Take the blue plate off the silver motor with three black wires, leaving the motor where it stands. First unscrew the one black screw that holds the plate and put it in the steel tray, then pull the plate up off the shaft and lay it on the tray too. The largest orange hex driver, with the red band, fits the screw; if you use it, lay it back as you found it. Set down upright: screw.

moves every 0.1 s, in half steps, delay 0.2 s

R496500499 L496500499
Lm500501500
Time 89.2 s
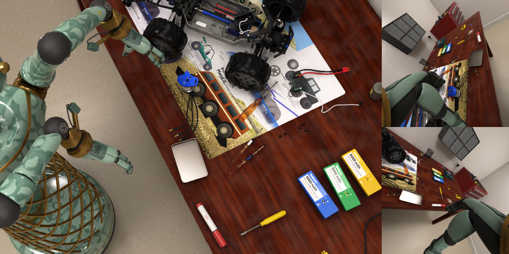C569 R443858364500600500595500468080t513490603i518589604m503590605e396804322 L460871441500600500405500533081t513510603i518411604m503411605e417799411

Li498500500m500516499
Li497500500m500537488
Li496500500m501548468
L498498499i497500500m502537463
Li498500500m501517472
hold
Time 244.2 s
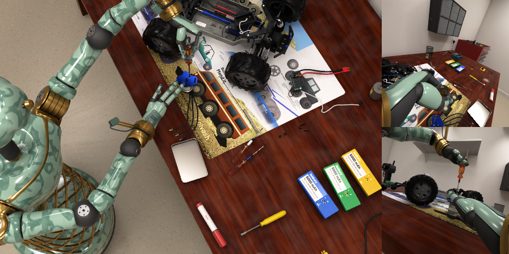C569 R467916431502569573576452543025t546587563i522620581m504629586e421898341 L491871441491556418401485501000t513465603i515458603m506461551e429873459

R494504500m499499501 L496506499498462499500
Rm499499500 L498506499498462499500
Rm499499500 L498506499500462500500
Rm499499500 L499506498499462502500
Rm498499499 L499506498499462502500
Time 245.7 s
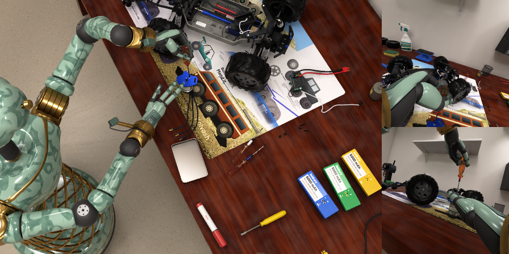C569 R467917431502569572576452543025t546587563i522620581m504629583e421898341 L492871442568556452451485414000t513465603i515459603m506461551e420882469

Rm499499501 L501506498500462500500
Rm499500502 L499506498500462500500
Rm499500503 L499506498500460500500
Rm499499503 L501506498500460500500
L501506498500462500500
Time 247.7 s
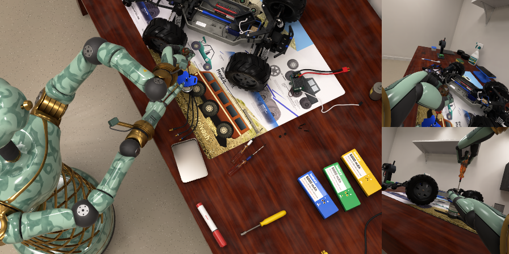C569 R467917431502569573576452543025t546587563i522620581m504630585e421898342 L493871444574556537553485417000t513465603i515459603m506461551e431857439

Rm498495505 L498500499501528498500
L496500501500536500500
Rm498498501 L496500501500538500500
Rm498499501 L496500501500538500500t504470482i505523486
Rm498499501 L496500499500536500500t502476488i503516492
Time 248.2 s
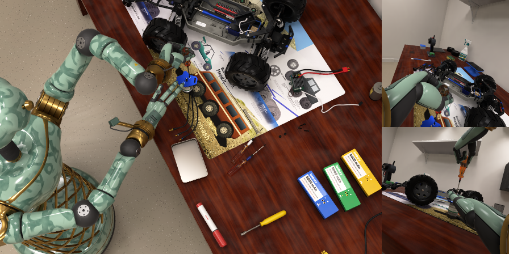C569 R467916431502569573576452543024t546587563i522620581m504628587e421898342 L493871443580556520534485407000t513465603i515458603m506461551e426855445

L496500499500536500500t502477488i503515492e488530544
L498500499500536500500t502476487i503517491e495544546
L498500499500538500500t503473484i504521488e501550542
Rm498498502 L498500499500538500500t504470482i505524486e502552538
L498500499500536500500t504469481i505525484e503552532
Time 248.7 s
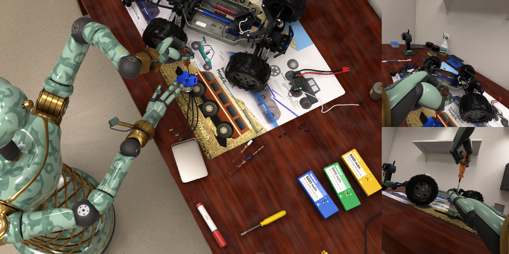C569 R467917431502569572576452543025t546587563i522620581m504629585e421898341 L493871443582556491499485401000t513465603i515458604m506461551e421863458

L498500501500536500500t504470482i505523485
L498500501500536500500t503476488i503517491e500546523
L498500499500536500500t503477488i503515492
L498500499502536501500e500540515
L498500499500538500500t503474486i504519490
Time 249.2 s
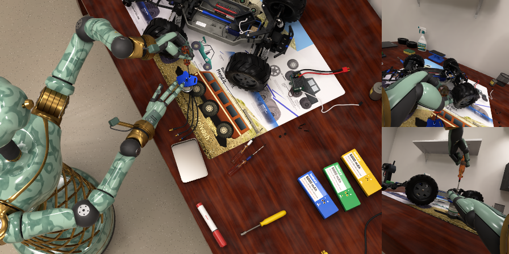C569 R467917431502569572576452543025t546587563i522620581m504629585e421898341 L493871442574556462464484408000t513465603i515458603m506461551e421876467

L499500502500536500500t502477488i503516492
L498500499500536500500t503474486i504519490
L499500498500538500500t502477489i503516492
L498500499501538498500
L498500499501536498500t502477488
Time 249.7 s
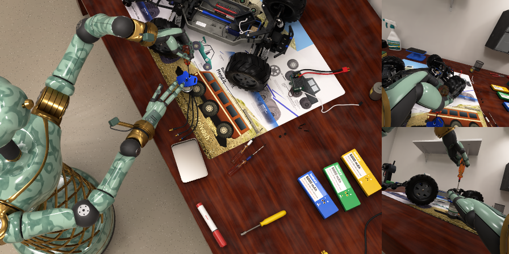C569 R467917431502569572576452543025t546587563i522620581m504629585e421898341 L492871441555556438434484426000t513465603i515458604m506461552e419883470

L498500499500536500500
L498500499502536501500
Rm498498503 L498500499502536501500
L499500498500538500500
L499500498500538500500
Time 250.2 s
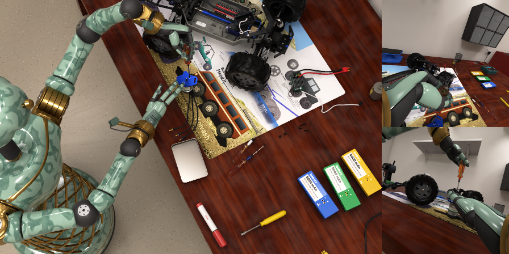C569 R467917431502569572576452543025t546587563i522620581m504629585e421898341 L491871441530556423412485454000t513465603i515458604m506461552e419884470

L498500499502536499500
Rm498497503 L498502499502536499500
Rm498496504 L498500499500536500500
Rm498497503 L500500500500534500500t503476487i503518490
Rm498499501 L499500498500524500500t503477488i503517491
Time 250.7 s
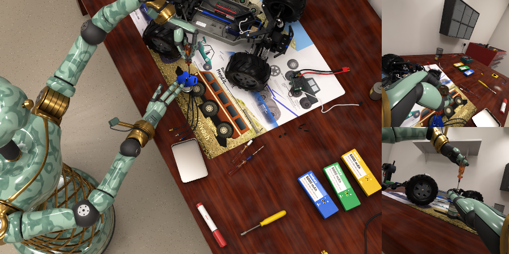C569 R467916431502569573576452543025t546587563i522620581m504629586e421898341 L491871441501556417402484488000t513465603i515458604m506461552e424878466

Rm498498501 Li503516492
hold
Rm497498502
hold
Rm497499502 L495502496
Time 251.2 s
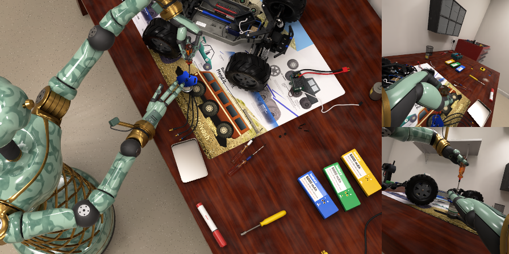C569 R467917431502569572576452543024t546587563i522620581m504629585e421898341 L491870441489556418401484502000t513465603i514458604m506461552e430872458

Rm498498503 L495506496
L494506498502492501500
Rm498498502 L496508499502478501500t503476487i504518490
Rm498497502 L496508499500468500500t504472484i505522487
L496506499500464500500t504469481i505525484
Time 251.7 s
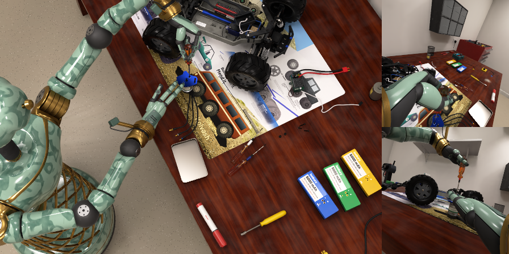C569 R467916431502569572576452543025t546587563i522620581m503629586e421898341 L491871441493556418401484497000t513465603i514458604m506461551e429873460

Rm498498502 L499506498498464499500i505524485
R497502497m499497503 L499506498498462499500
Rm499498503 L499506498499462502500
R496502499m499497504 L499506498499462502500
L499506498500462500500
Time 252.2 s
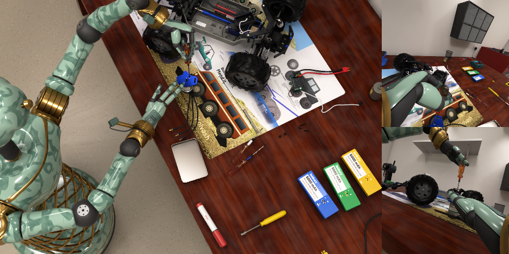C569 R467917431502569572576452543025t546587563i522620581m503629585e421898341 L491871441522556420408485464000t513465603i515459603m506461551e420882469

L499506498498462499500
L499506498498462501500
Rm498497503 L498506499499462502500
L498506499500462500500
L499506498498462499500
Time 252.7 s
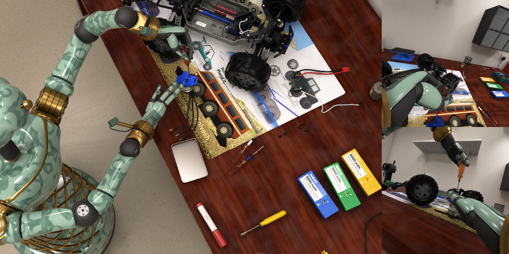C569 R467917431502569572576452543025t546587563i522620581m504629585e421898341 L492871441548556433426485434000t513465603i515459603m506461551e419884471

Rm498496504 L499506498498462499500e513492491
L499506498499462502500
L501506498499462502500
L501506498500462500500
L499506498500462500500
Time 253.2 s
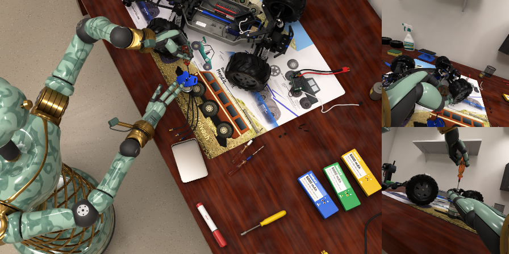C569 R467917431502569572576452543025t546587563i522620581m504629585e421898341 L492871442569556454454485413000t513465603i515459603m506461551e421881469

L499506498498462499500
L501506498498462499500
L501506498500462500500
L501506498500462500500
L501506498500460500500
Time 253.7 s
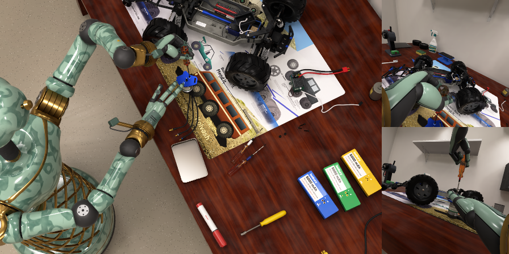C569 R467917431502569572576452543025t546587563i522620581m504629585e421898341 L492871442581556481487485402000t513465603i515459603m506461551e424874464

L501506498500460500500
Rm498496505 L501508498500462500500e513470462
L501508498500462500500e506462458
L500508500498462499500e505460454
Rm498496504 L500506500498462499500e506466450
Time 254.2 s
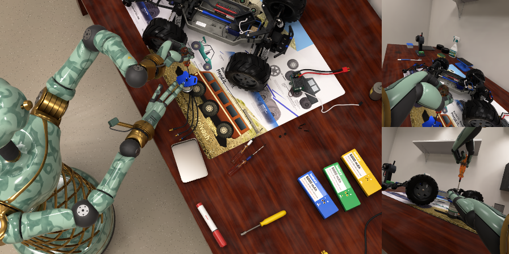C569 R467917430502569572576452543025t546587563i522620581m504629585e421898341 L493871443582556511523485404000t513465603i515459603m506461551e429865454

Rm498496504 L502506501500462500500
L504506501500468500500
L502506501500482500500
hold
L499506502500500500500t505469480
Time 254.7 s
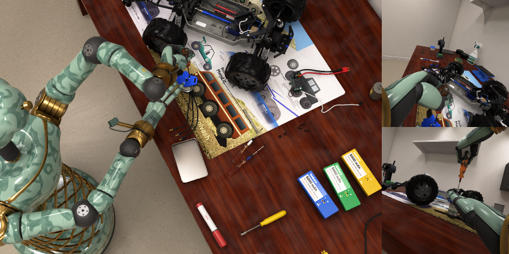C569 R467917430502569573576452543025t546587563i522620581m504629586e421898342 L493871444574556536552485416000t513465603i515459603m506461551e431857440

hold
L500504500t505469481
R496500499 L498504499
L498502499500506500500e491492502
L498500499500520500500e476488518
L496500499501532498500
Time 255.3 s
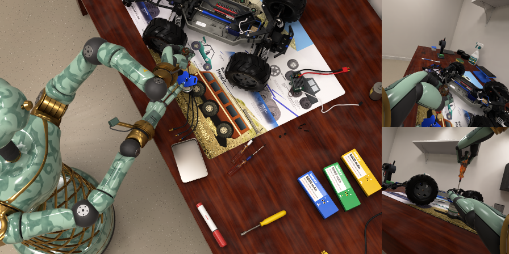C569 R467917431502569573576452543025t546587563i522620581m504629586e421898342 L493871444574556537553485417000t513465603i515458603m506461551e431857439

L496500501500536500500
L496502501500538500500
L498500499500538500500t503473485i503520489
L498500499500536500500t503476487i503517491e487528546
L498502499500536500500
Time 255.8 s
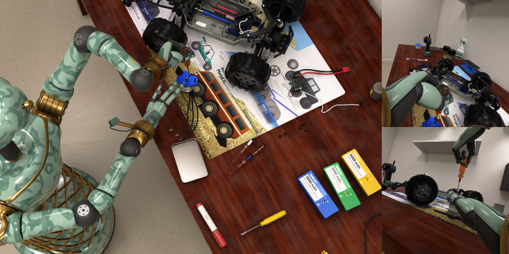C569 R467916431502569573576452543024t546587563i522620581m504628586e421898341 L493871443582556514527485405000t513465603i515458603m506461551e424856449

Rm498497503 L498500499500538500500e496546545
L498500499500538500500t504473485i504520489e503556542
L498500501500536500500t503476488i503518491e502554536
L498500501501536498500t503473485i504521488
L498500499501536498500t502477489i503516492e499548525
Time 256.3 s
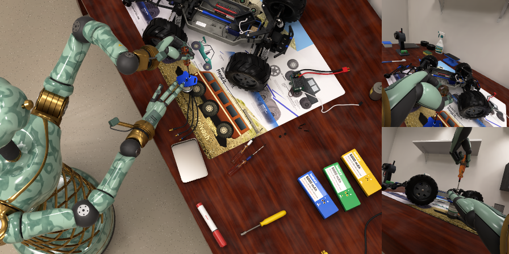C569 R467916431502569573576452543024t546587563i522620581m504628586e421898341 L493871442581556484492484402000t513465603i515458604m506461551e421867462

Rm497498502 L498500499500536500500
L498500501502536501500e500540516
L498500499500538500500t503477488
L500502500500536500500
L498502499500536500500t503474486i504519490
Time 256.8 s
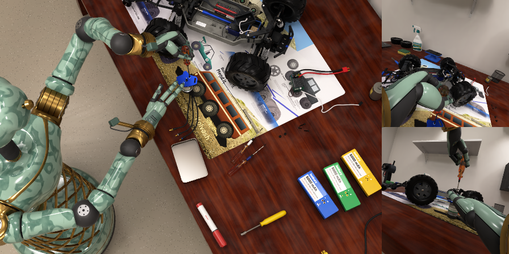C569 R467916431502569573576452543024t546587563i522620581m504628586e421898341 L492871442571556457458485411000t513465603i514458604m506461551e420879468

L498500499500538500500t504471483i505522487
L500500500500538500500t504469480i505525484
L500500500502536501500t504470482i505524486
L498500499502536501500t504473484i504520488
Rm498498502 L499500498500536500500t503478489i503516492
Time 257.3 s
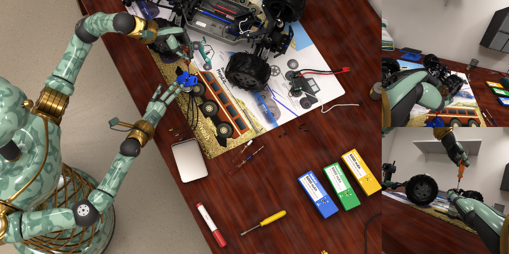C569 R467917431502569572576452543025t546587563i522620581m503629586e421898341 L492871442551556434429485432000t513465603i515458604m506461551e419884471

L498500499500536500500
L498502499500538500500
Rm498498503 L499500498500538500500
L499500498500536500500t503474486i504519489
L499502498500536500500t504471483i505522487
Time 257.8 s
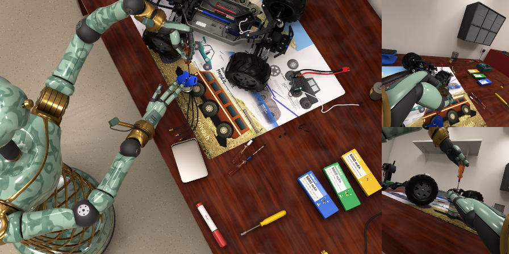C569 R467917431502569572576452543025t546587563i522620581m503629585e421898341 L491871441525556421409484461000t513465603i514458604m506461551e420883470

L498502499502536501500t504469480i505525484
Rm498497503 L498502499502534501500i505524485
L499502498500530500500t505469481
L497502497501518498500t504472484i504521488
Rm498499501 Lt505469481i505524485
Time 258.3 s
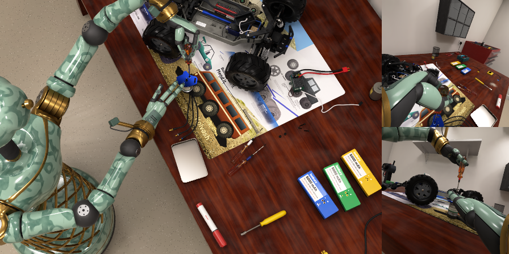C569 R467917431502569572576452543025t546587563i522620581m503629586e421898341 L491871441496556417401484494000t513465603i515458604m506461551e426875463

Rm498498502
L496502499500500500500
hold
hold
L496504491506500500500
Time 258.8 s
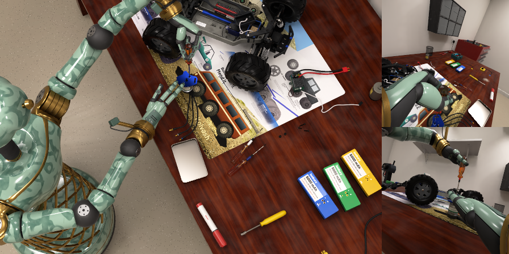C569 R467917431502569572576452543025t546587563i522620581m504629586e421898341 L491871441490556418401485502000t513465603i515458604m506461551e430872458

L496506486510496501500
L494506490508482500500
L497506495502470501500
L499506498498464499500
L500506500500462500500
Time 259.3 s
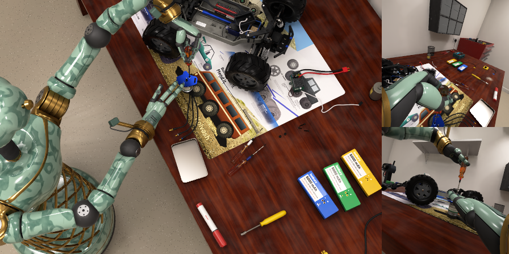C569 R467916430502569573576452543025t546587563i522620581m504629586e421898341 L491871440494560421401485496000t513465603i515458604m506461551e427874462

L501506498500462500500
L499506498498462499500
R496502499 L498506499498462499500e495526511
L500506500499462502500
Rm499497503 L501506498499460502500
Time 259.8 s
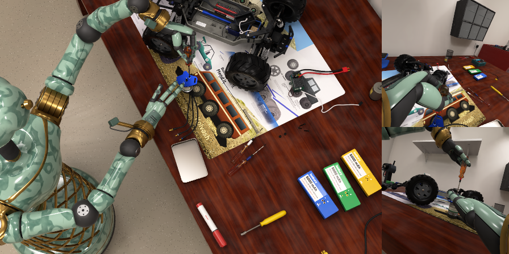C569 R467917431502569572576452543025t546587563i522620581m503629585e421898341 L492871440522560423408486463000t513465603i515458604m506461551e420880469

L501506498498460499500
L500506500498462499500
L500506500500462500500
R496502499 L501506498500462500500t504469481
Rm499497504 L501506498498462499500
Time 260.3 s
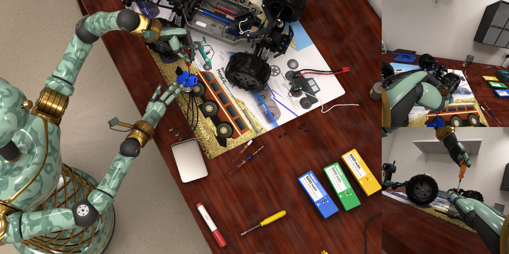C569 R467917431502569572576452543025t546587563i522620581m504629585e421898341 L493871440548560436428486433000t513465603i515458604m506461551e420882469

L500506500498462499500
L500506500500462500500
L500506500499462502500e517484484
Rm499496504 L500506500498462499500
L501506498498462499500
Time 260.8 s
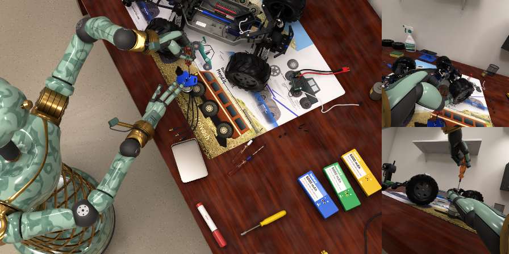C569 R467917431502569572576452543025t546587563i522620581m504630585e421898341 L494871441567560457456486411000t513465603i515458604m506461551e421877467

L501506498500462500500
L500506500500462500500
L499506502498462499500
L499506502499460498500
Rm498496504 L500506500501462498500
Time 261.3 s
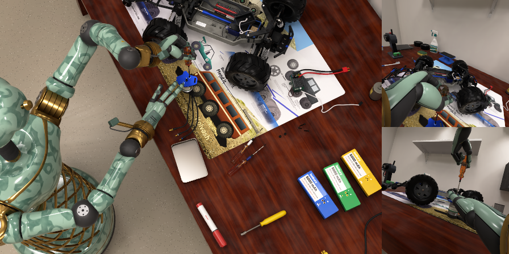C569 R467917430502569572576452543025t546587563i522620581m504629585e421898341 L494871442578560483490486402000t513465603i515458604m506461551e426871460

L500506500500462500500
L500506500500462500500e514474458
L500506500500462500500e508468457
L500506500499462498500
L499506502501462498500
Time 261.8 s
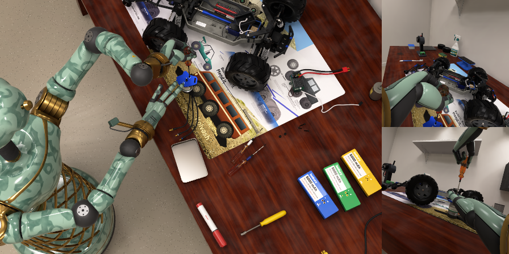C569 R467917430502569572576452543025t546587563i522620581m504629585e421898342 L494871443579560512526486404000t513465603i515458604m506461551e430863450

Rm498496505 L499506502500464500500
L500506500501478498500
L500506500
hold
Rm498497504
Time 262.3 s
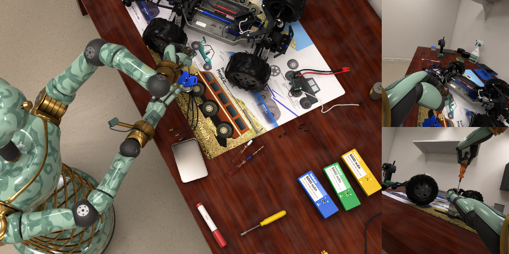C569 R467917430502569572576452543025t546587563i522620581m504629585e421898342 L494871444571560536554486417000t513465603i515458604m506461551e433857438

Rm498496504
L502502501500500500500e498496491
R496500499m498494505 L502500501500502500500e494492492
Rm498496503 L501498498500516500500
Rm498496504 L497498497500530500500
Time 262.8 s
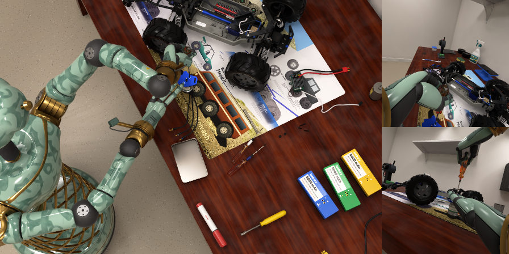C569 R467917430503569573576452543025t546587563i522620581m504629586e421898342 L494871445571560536554486417000t513465603i515458604m506461551e432857438

L496498499499536498500
Rm497497504 L496498499501538498500t502474486i503519490
L497498497500538500500t502477489i503516492
L497498495500538500500
L497498497500536500500
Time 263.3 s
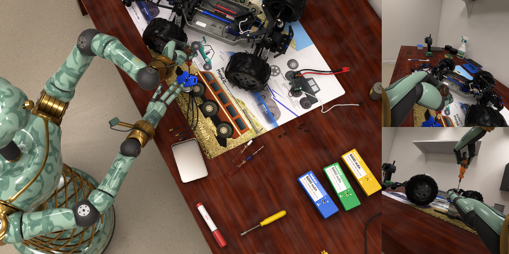C569 R467917431502569572576452543024t546587563i522620581m504628586e421898341 L495871444578560516530486406000t513465603i515458604m506461551e426857447

L496500499500536500500e491530541
Rm497497503 L497500497500538500500t502477488e499542541
L497500497500538500500e500546537
L499500498500536500500e501546532
Rm497497502 L499500498500536500500e503544528
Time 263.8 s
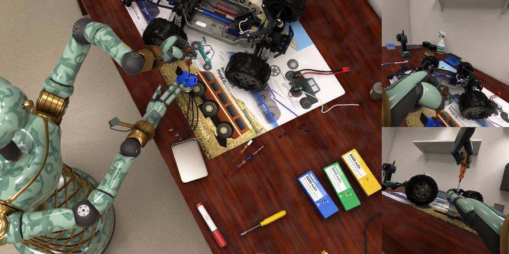C569 R467916431502569573576452543024t546587563i522620581m504628586e421898341 L494870442579560487495485401000t513465603i514458604m506461551e422864459

L496500499502536501500e502544523
Rm498498502 L496500499500536500500
L497500497500536500500e500536516
L497498497500536500500
L496500499500536500500
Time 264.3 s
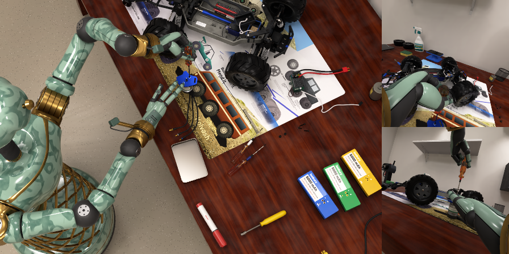C569 R467917431502569572576452543024t546587563i522620581m503628585e421898341 L494871441569560460461485409000t512465603i514458604m506461551e421875466

Rm498497504 L496498499501538498500
L497500497502538501500
Rm498497503 L497500497502536501500
Rm498498503 L496500499500536500500
L496500499500536500500
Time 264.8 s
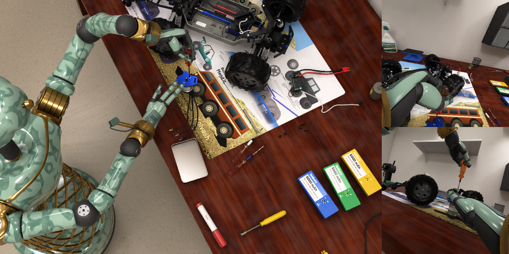C569 R467917431502569572576452543025t546587563i522620581m504629586e421898341 L493871440550560438431485429000t512465603i514458604m506461551e420881469

L496500499501538498500
L496498499501538498500
Rm498498502 L496500499502536501500
L497500497502536501500
L495500496500536500500
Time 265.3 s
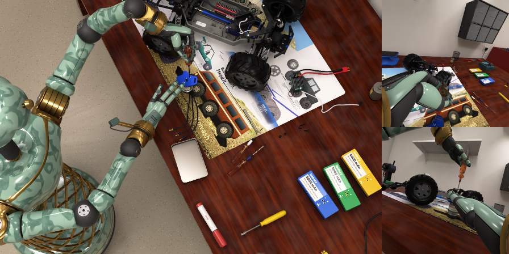C569 R467917431502569573576452543025t546587563i522620581m504629586e421898341 L492870440526560424410485458000t512465603i514458604m506461551e421881469

Rm497498501 L494500498500538500500
L496500499502538501500
L496500499502534499500t503476487i504518490
Rm498497503 L494500498501520498500t503477488i504517491
Li503517491
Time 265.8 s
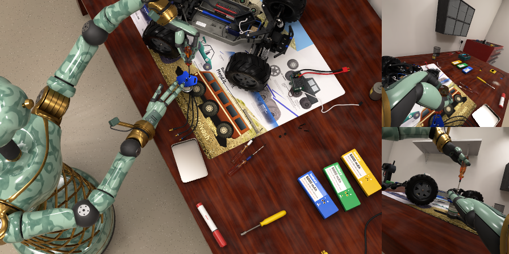C569 R467917431502569572576452543025t546587563i522620581m504629585e421898341 L491871440497560420401485493000t512465603i514458604m506461551e426875463

Li503516492
Rm498496504 L497500497
L497500497
hold
hold
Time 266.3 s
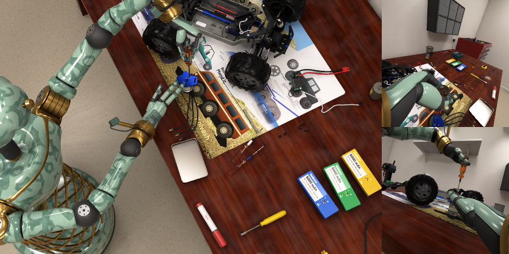C569 R467917431502569572576452543024t546587563i522620581m504629585e421898341 L491870440490560421401485501000t513465603i515458604m506461552e429872459

L495504496
L495508496500498500500
L496506499500484500500
Rm498497504 L498506499500470500500t503474486i503520489
R494504500 L498506499500464500500t504472484i504522487
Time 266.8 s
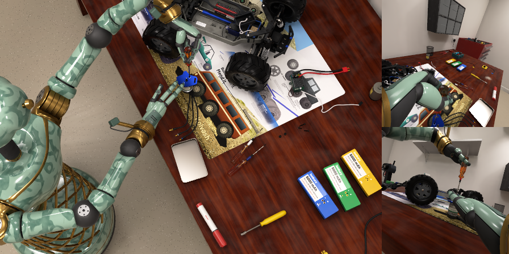C569 R467916430502569572576452543024t546587563i522620581m504628586e421898341 L491871439492560421401485499000t513465603i515458604m506461551e428873460

L501506498500462500500t505469481i505525484
R496502499m498497504 L501506498500462500500
L500506500500462500500
L500506500499462502500
Rm498496504 L501506498498462501500t504469481
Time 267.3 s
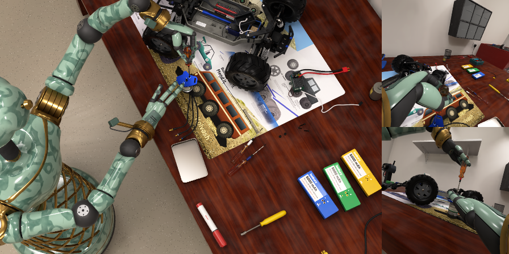C569 R467917430502569573576452543025t546587563i522620581m504629585e421898341 L491871439519561423407486466000t513465603i515458604m506461551e421880468

Rm498495505 L500506500498462499500e503514503
L502506501500462500500
Rm498497503 L502506501499462502500i505524485
L500506500499462502500
L500506500500462500500
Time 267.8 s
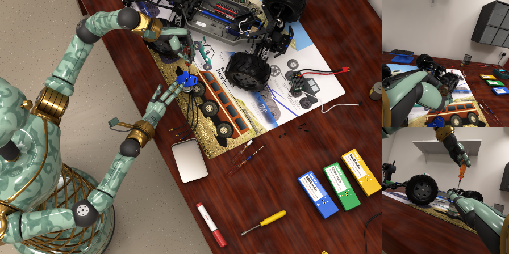C569 R467917430503569573576452543025t546587563i522620581m504629586e421898341 L493871440545560434425486435000t513465603i515458603m506461551e420883469

L500506500498462499500
L500506500498462499500
L500506500500462500500
L500506500499462502500t505469481
L500506500499462502500
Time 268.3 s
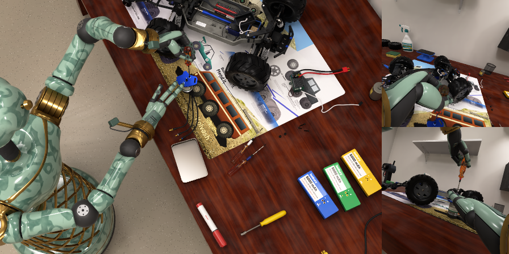C569 R467917431502569573576452543025t546587563i522620581m504629585e421898341 L493871441566560454453486413000t513465603i515458603m506461551e422879468

L500506500500462500500
L502506501500462500500
L502506501500460500500
Rm498496504 L500506500500460500500
L500506500500462500500
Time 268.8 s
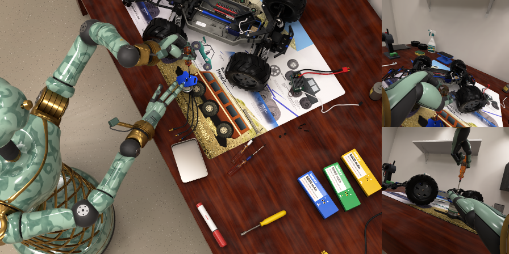C569 R467917430502569573576452543025t546587563i522620581m504629585e421898341 L494871442577560480486486402000t513465603i515458604m506461551e425872462

L500506500498462499500
L499506502498462499500
L499506502499462502500e513474460
L499508502499462502500e509468455
L500506500500462500500e508470450
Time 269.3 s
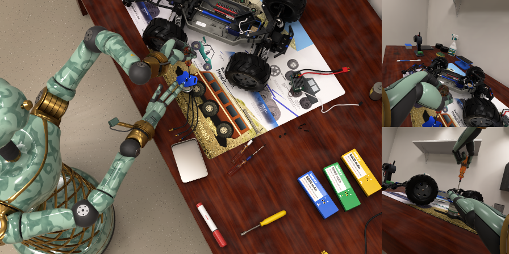C569 R467917430502569573576452543025t546587563i522620581m504629585e421898341 L494871443579560509522485404000t513465603i515458604m506461551e430865453

L499506502500462500500
L499506502500464500500
L499506502500478500500
hold
hold
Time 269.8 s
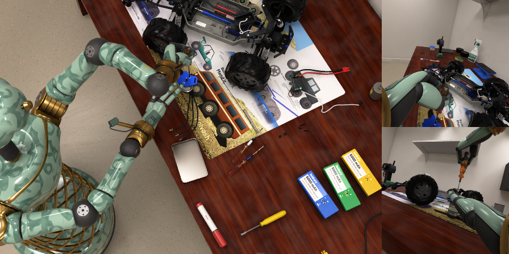C569 R467917430502569573576452543025t546587563i522620581m504629585e421898342 L494871444572561535553485416000t513465603i515458604m506461551e432858439

hold
L500502500e498494491
R496500499 L501500498500502500500e494490492
L499498498500514500500
Rm497496504 L496498499500530500500
